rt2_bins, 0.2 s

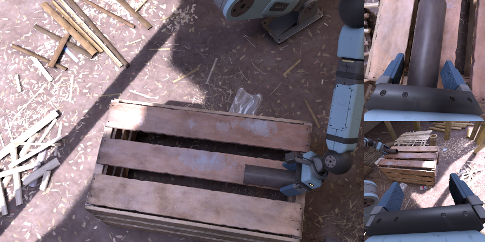R 521 -77 642, 37 87 -32, 93 -38 3, 94. L 372 765 339, 65 -27 -71, -60 -75 -27, 76. Camera 689 1049 1786, -9 -38 -92, -87 47 -12

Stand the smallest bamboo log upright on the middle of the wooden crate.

0 128 128 128 128 128 128 0 129 128 126 128 128 128 49
